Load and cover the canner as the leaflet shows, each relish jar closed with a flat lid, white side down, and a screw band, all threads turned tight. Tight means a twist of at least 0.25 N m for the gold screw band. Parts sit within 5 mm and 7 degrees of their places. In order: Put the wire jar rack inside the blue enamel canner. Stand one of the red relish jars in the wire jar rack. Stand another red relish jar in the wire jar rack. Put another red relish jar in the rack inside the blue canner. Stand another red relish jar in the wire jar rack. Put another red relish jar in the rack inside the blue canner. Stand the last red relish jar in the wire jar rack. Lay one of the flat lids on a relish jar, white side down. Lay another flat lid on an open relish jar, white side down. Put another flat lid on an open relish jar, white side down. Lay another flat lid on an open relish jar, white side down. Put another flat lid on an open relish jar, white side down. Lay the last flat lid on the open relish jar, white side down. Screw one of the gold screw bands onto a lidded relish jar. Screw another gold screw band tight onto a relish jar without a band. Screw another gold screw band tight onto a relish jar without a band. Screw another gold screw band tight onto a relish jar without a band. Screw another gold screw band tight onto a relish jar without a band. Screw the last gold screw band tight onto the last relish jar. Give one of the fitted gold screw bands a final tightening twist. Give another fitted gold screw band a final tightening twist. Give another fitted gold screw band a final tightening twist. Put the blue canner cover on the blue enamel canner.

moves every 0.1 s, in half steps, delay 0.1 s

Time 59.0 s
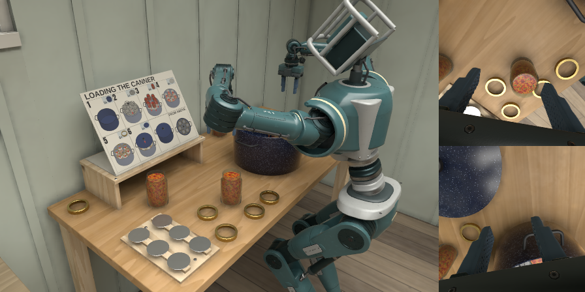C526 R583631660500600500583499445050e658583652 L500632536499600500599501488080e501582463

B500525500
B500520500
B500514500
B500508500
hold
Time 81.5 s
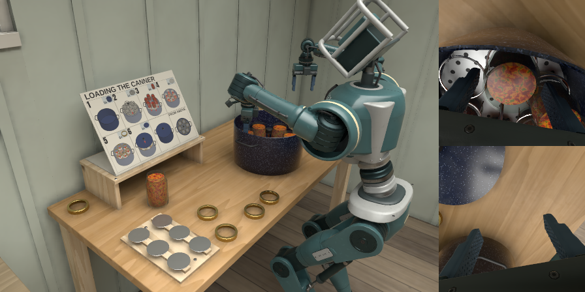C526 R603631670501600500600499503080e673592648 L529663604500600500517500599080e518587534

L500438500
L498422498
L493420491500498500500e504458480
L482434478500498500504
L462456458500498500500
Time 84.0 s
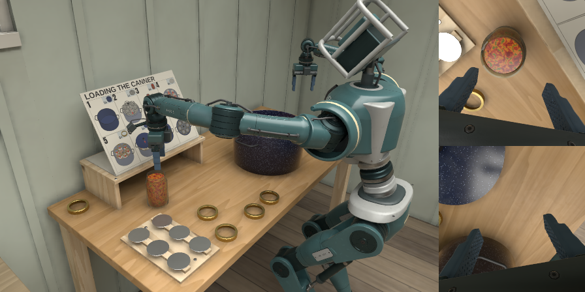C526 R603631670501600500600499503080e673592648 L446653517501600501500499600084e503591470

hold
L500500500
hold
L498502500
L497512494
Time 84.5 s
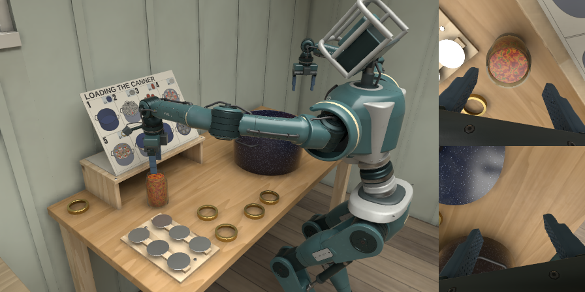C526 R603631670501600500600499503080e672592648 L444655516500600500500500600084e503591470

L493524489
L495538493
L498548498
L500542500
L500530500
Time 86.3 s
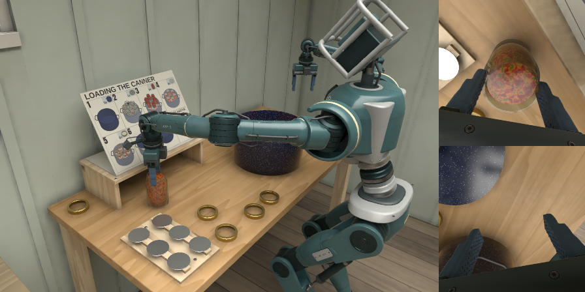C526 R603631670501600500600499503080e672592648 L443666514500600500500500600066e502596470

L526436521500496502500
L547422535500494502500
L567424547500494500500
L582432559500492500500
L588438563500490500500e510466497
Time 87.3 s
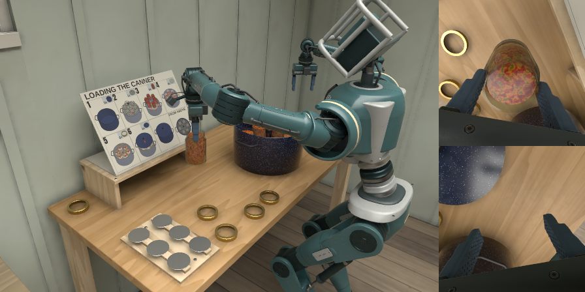C526 R602631670501600500600499503080e673592648 L480634540500600499486501599066e506579470

L588438563502490500500e512458541
L588438561500492500500e513456546
L588440563500492500500e517456554
L590444566500490500500e520456556
L592456566500490500500e524458561
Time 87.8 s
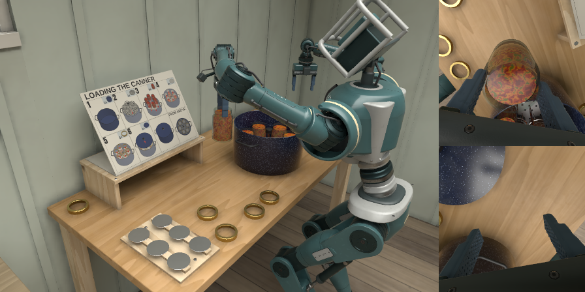C526 R603631670501600500600499503080e672592648 L507617559500600499476501597066e511566485

L593468568500490500500e527462565
L595484568500490500500e529470569
L595494570502490500500e531474574
L578508558502492500500e528482563
L564520547500494500500
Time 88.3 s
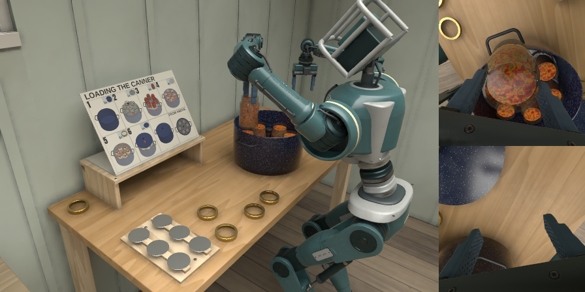C526 R603631670501600500600499503080e673592648 L532614578500600500467500594066e519558504

L539546528500496500500
L517568514
L504582504500498500500
L500588500e486528517
L500588500e488528517
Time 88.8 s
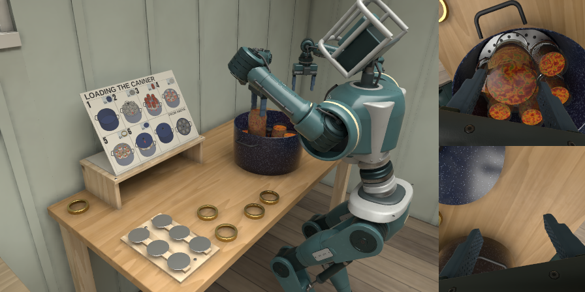C526 R603631670501600500600499503080e672592648 L538634582500600500464500593066e517563512

L498584500e488530519
L498566500e490526517
L500542498e495518512
L500520498e497508506
hold
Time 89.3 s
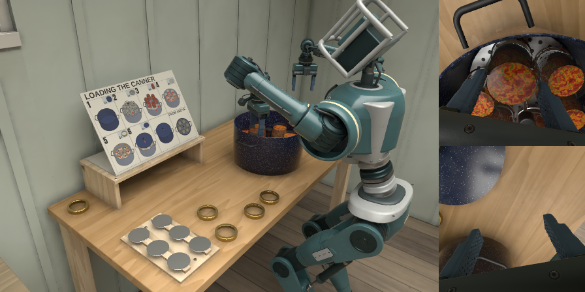C526 R603631670501600500600499503080e673592648 L538650582500600499465501593066e515569516

hold
hold
L504514502
L506532505
L506546503
L502548500
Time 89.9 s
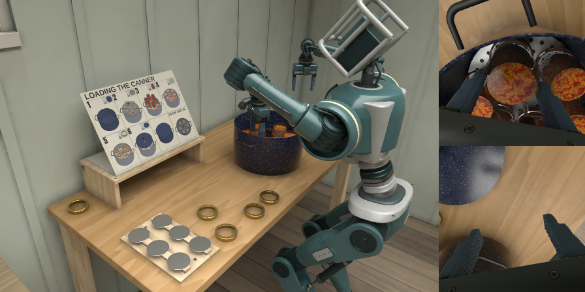C526 R603631670501600500600499503080e673592648 L538656582500600499465501594066e515573518

L500540498
L500526500
hold
L500510498
hold
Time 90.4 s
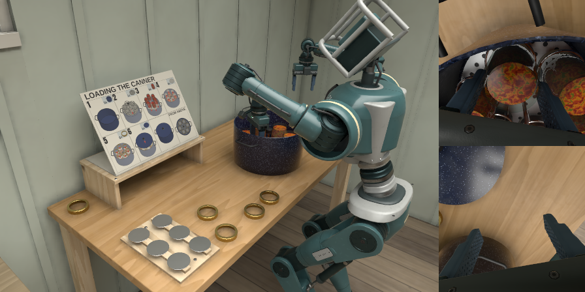C526 R603631670500600500600500503080e673592648 L539663582500600500465500593066e514575519

hold
L500496500500500500500
hold
hold
hold
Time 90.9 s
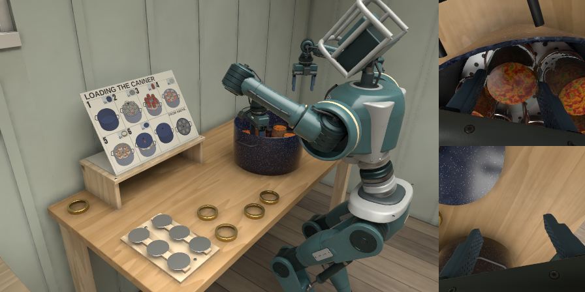C526 R603631670501600500600499503080e673592648 L539663583500600500464500593066e514576519

L500500500500500500514
hold
hold
hold
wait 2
L500488498498500502500
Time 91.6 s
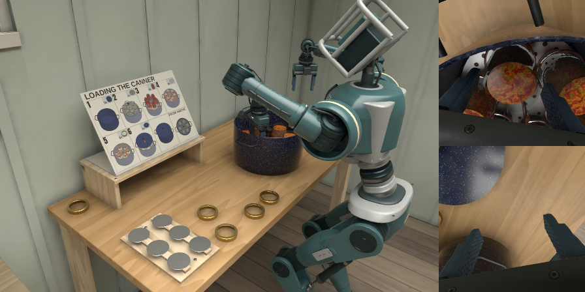C526 R603631670501600500600499503080e673592648 L539663583500600501464500593080e514576519

L500468496
L502440498498502500500
L498418496
L489422487500502500500e504464464
L477438471500506500500e497472455
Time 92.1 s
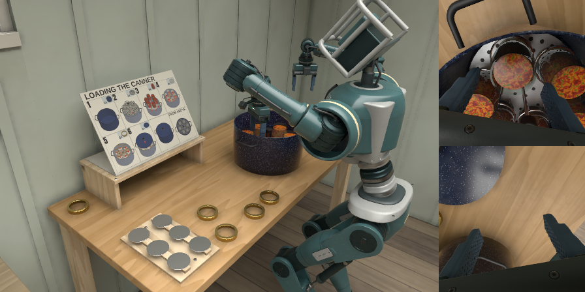C526 R603631670501600500600499503080e673592648 L538648582500600499465500594080e515568514

L455464447498514500500e483490434
L435484427498520500500e473504413
L423498412500522500500e471516396
L419504407500522500500e475524391
L419516405498524500500e483532396
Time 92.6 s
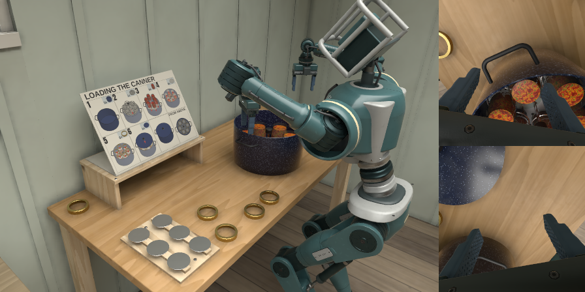C526 R603631670501600500600499503080e673592648 L524641566499600500479500598080e509569495

L419526407498524500500e488540400
L419532407498524500500e494544403
L421536409498522500500e501544412
L421538407498522500500e507552412
L421538407500524500500e511562417
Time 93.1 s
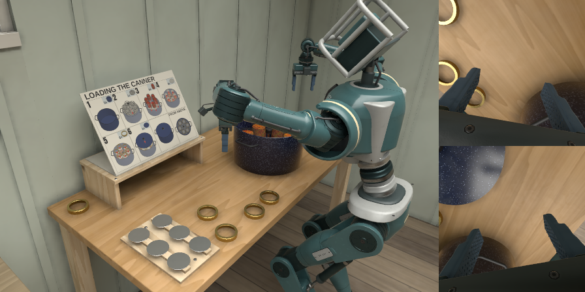C526 R603631670500600500600500503080e673592648 L500649538500600500503500600080e507583463

L419536409500524502500
L421536409498522502500
L423536410498522500500
L421536411500524500500
L421536411500524502500
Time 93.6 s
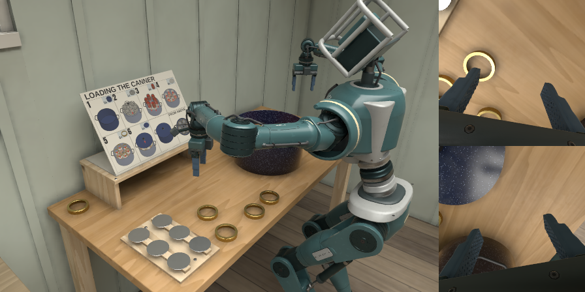C526 R603631670501600500600499503080e673592648 L478660513500600500525501597080e512596446

L421536409500524502500
L421536411500524500500
L421536411500522500500
L421536411500522502500
L423534414500524502500
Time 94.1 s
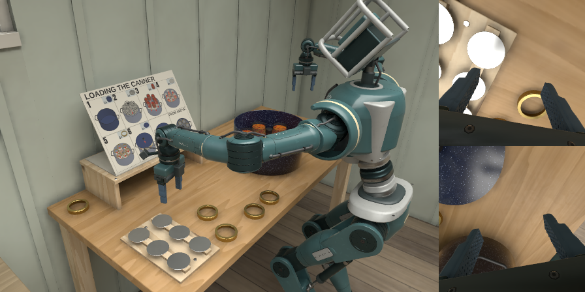C526 R603631670501600500600499503080e673592648 L458669489500600500544500590080e514600442

L424532420500524502500
L429530426502520502500
L445524444502516502500
L463516466500510502500e483506532
L480508484500506502500e490498521
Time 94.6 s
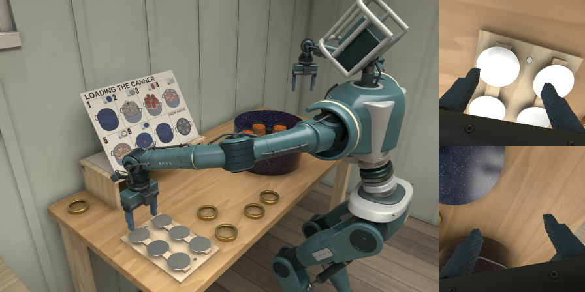C526 R603631670501600500600499503080e673592648 L439678467499600500561500579080e509603449

Le495500506
hold
hold
L500520498
L501538494
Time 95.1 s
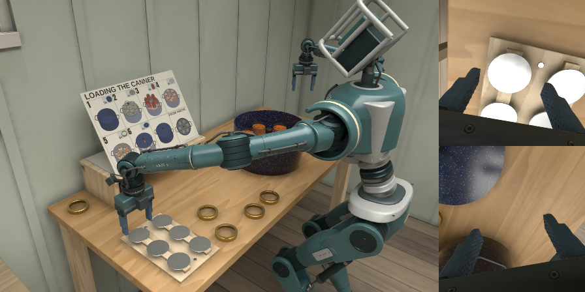C526 R603631670501600500600499503080e673592648 L437679465499600500563500578080e508604452

L499542494
L498536498
L500520502
hold
L500500500
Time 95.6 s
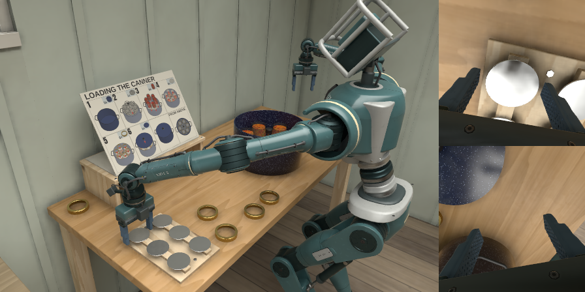C526 R603631670501600500600499503080e673592648 L437688464499600500563501578080e507607454

L500500500500500500476
hold
hold
L500500500
hold
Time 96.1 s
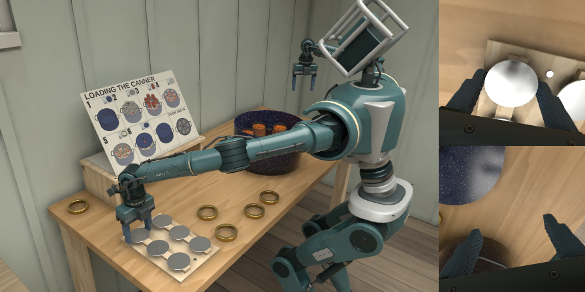C526 R603631670501600500600499503080e673592648 L437688464499600500563501578066e507607454

hold
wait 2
L502478502
L507458509
L519446526
L533444548
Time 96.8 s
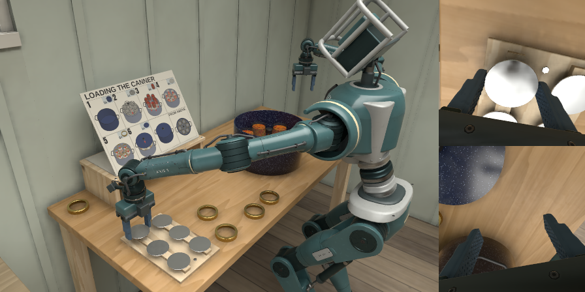C526 R603631670501600500600499503080e673592648 L437683465499600500563501578064e508605452

L549450573
L563456593498500498500
L568460600
L568464600
L568464602
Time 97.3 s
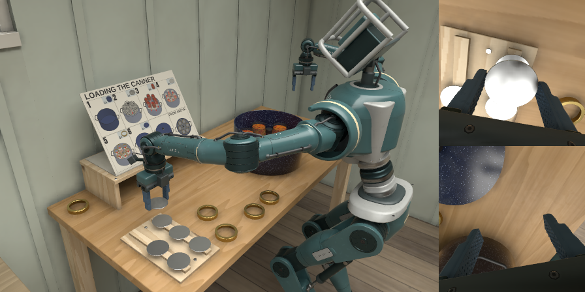C526 R603631670501600500600499503080e673592648 L453669489498600500563501578064e512601445

L568462604e488480523
L569462606e483476532
L568464604e480478540
L568464604e477476552
L568462602e478470558
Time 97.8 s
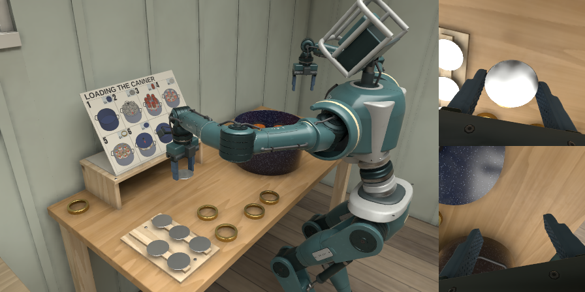C526 R603631670501600500600499503080e673592648 L470659515499600500563501578064e509596451

L570462604500500500500
L568462602
L568462602500502498500
L568464602e489464589
L568464602500500500500e496460594
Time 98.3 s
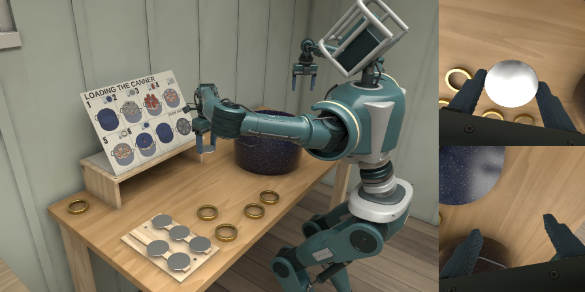C526 R603631670501600500600499503080e672592648 L489649543499600500563501578064e503588470

L568462604
L569468606
L569476606
L569488606e523482607
L570496604e531486608
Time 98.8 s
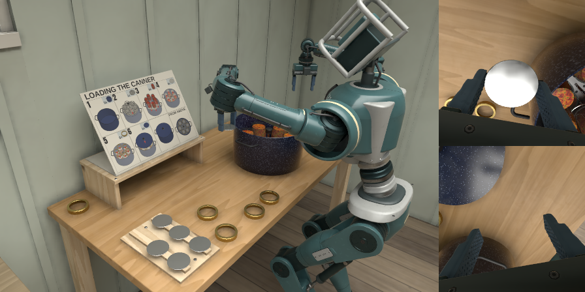C526 R603631670501600500600499503080e673592648 L509640572499600499563501578064e505580498

L571500606e537496608
L568504602e542506601
L554514584e539512585
L540528562e532518564
L520540536e516522538
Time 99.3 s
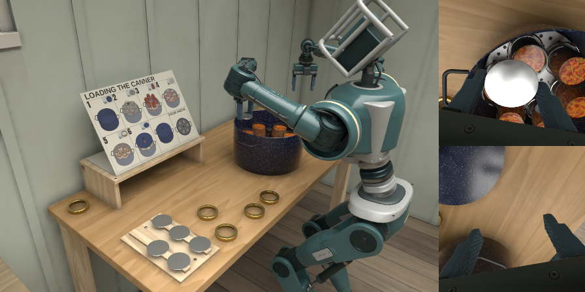C526 R603631670501600500600499503080e673592648 L527640599499600499563501578064e516580526

L508542515e504522519
L502526504e498514504
L500508500e498504500
L500500500e500500502
Le500502502
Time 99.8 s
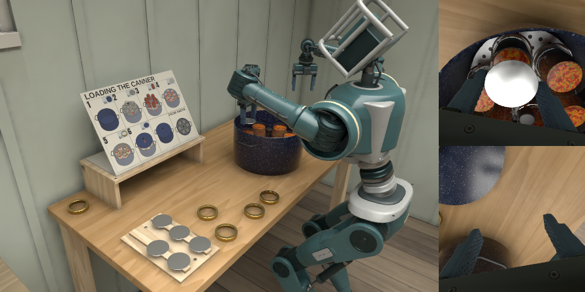C526 R603631670501600500600499503080e673592648 L530648604499600500563501578064e518584532

hold
L498502500
L496514502
L494528503
L496538502
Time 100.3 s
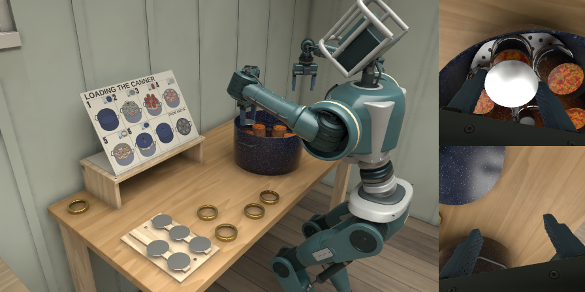C526 R603631670501600500600499503080e673592648 L530650605499600500563500578064e518585532

L498538500
L500532500e500510504
L500522500
hold
L500502500
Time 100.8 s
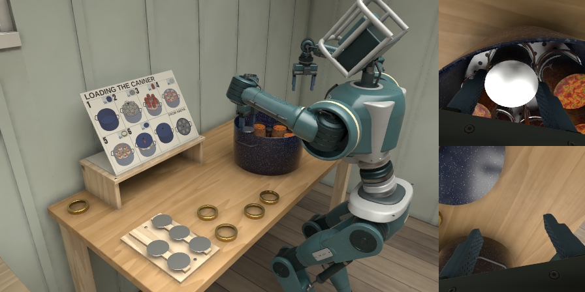C526 R603631670501600500600499503080e673592648 L530658605499600500563500578064e517589533

hold
hold
L500500500498500500510
hold
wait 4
L500480500
